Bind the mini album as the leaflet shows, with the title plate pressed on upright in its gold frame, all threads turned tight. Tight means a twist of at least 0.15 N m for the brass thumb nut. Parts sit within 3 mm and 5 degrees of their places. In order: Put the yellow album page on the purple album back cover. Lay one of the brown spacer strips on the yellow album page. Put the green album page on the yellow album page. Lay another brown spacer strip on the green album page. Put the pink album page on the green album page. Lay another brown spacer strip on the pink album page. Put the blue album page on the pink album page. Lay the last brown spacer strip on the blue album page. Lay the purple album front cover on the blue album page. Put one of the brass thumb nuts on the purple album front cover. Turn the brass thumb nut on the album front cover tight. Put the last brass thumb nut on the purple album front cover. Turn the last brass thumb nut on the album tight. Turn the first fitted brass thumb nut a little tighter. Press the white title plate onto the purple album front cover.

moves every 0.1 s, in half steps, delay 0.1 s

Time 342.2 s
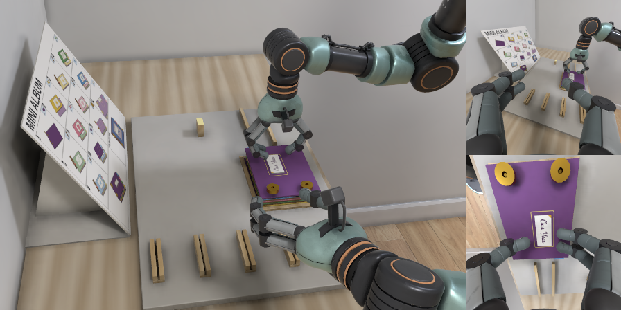C537 R529671485500600500401500484045t500469632i512531636m488531636e604626506 L522629395455520587589500546068t500544645i512458647m488458647e626629357

R510454520t500470508i500523505m500523505 Lt500521501m500477500
R512452530t500474503i500523502m500523502 Lt500516500i500489500
R514454533500498500500t500482501 Lt500506500i500493499
R513462531t500490499i500510500m500510500 Lt500503500
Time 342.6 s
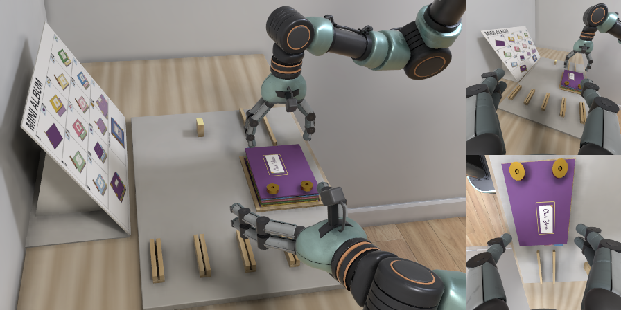C537 R530661489500600500401500484111t500435646i512563647m488563647e603622515 L522629395455520587589500546126t500572646i512430647m488428647e626629357

R509472522i500506499m500506499 Lt500501500
R508482512 Li500499500
R504492505
R502496499i500501500
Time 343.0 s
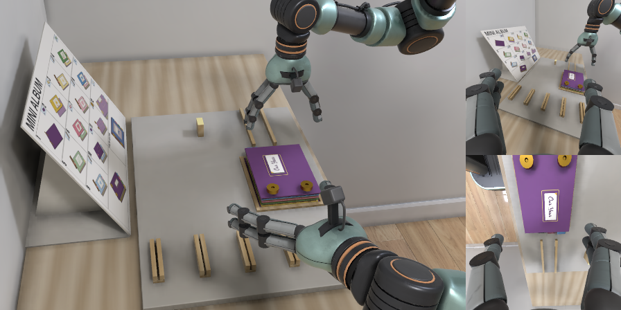C537 R532655494500600500402500483126t500425645i512573647m488573647e602616527 L522629396455520587589500546126t500575646i512426646m488426647e626629357

hold
hold
hold
hold
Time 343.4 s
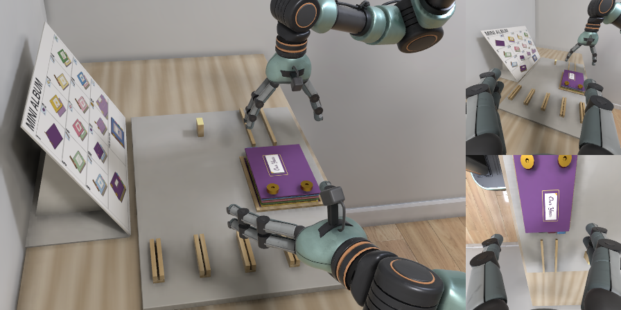C537 R532655494500600500402500483126t500425645i512574646m488574646e602615527 L522629395455520587589500546126t500575646i512426646m488426647e626629357

hold
hold
hold
hold
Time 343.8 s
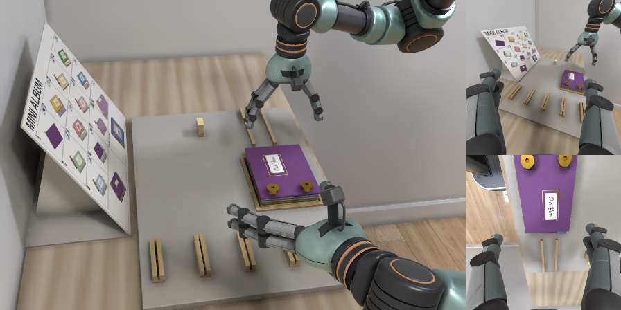C537 R532655494500600500401500483126t500425645i512574646m488574646e602615527 L522629396455520587589500546126t500575646i512426646m488426647e626629357

hold
hold
hold
hold
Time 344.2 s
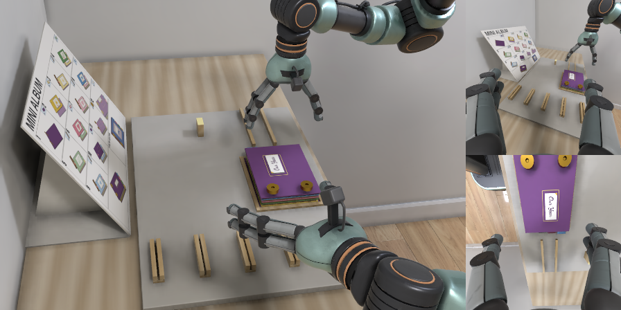C537 R532655494500600500401500483126t500425645i512574646m488574646e602615527 L522629396455520587589500546126t500575646i512426646m488426647e626629357

done
